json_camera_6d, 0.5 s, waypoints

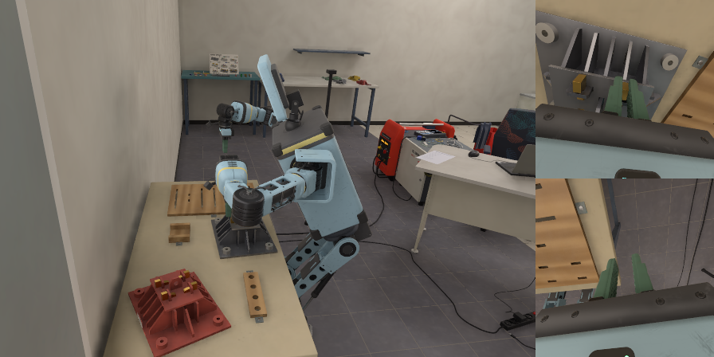R -227 -153 1996, -6 92 39, -25 -39 89, 22. L -157 136 1501, -5 92 40, -25 -40 88, 9. Base. Camera 1677, 5 -92 -40
{"right": {"position": [-0.227, -0.153, 1.996], "rotation": [-0.965, 0.048, -0.256, -0.254, -0.387, 0.886], "gripper": 0.022}, "left": {"position": [-0.157, 0.136, 1.501], "rotation": [-0.967, 0.052, -0.251, -0.251, -0.397, 0.883], "gripper": 0.009}, "base": [0.000, 0.000, 0.000]}

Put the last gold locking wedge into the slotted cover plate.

{"right": {"position": [-0.228, -0.153, 1.996], "rotation": [-0.965, 0.048, -0.256, -0.254, -0.387, 0.886], "gripper": 0.022}, "left": {"position": [-0.154, 0.136, 1.502], "rotation": [-0.967, 0.049, -0.252, -0.250, -0.397, 0.883], "gripper": 0.000}, "base": [0.000, 0.000, 0.000]}
